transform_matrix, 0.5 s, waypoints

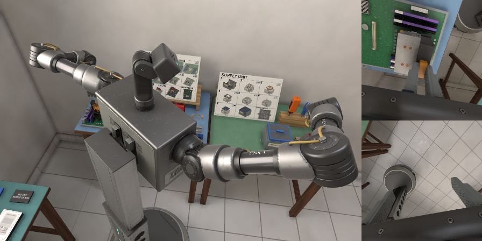R 400 -490 1320, 0 0 -100, 0 -100 0, 110. L 147 619 1043, 0 0 -100, -78 -62 0, 13. Base. Camera -340 -548 2129, 50 47 -73, 72 -69 4
right matrix: 1.000 0.001 -0.002 0.400 0.001 -1.000 0.004 -0.490 -0.002 -0.004 -1.000 1.320; gripper: 0.110
left matrix: 0.622 -0.783 0.000 0.147 -0.783 -0.622 0.002 0.619 -0.002 -0.001 -1.000 1.043; gripper: 0.013
base: 0.000 0.000 0.000

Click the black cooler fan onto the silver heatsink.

right matrix: 1.000 0.001 -0.002 0.401 0.001 -1.000 0.003 -0.490 -0.002 -0.003 -1.000 1.321
left matrix: 0.627 -0.779 0.002 0.147 -0.779 -0.627 0.002 0.619 0.000 -0.003 -1.000 1.023; gripper: 0.000
base: 0.000 0.000 -0.001
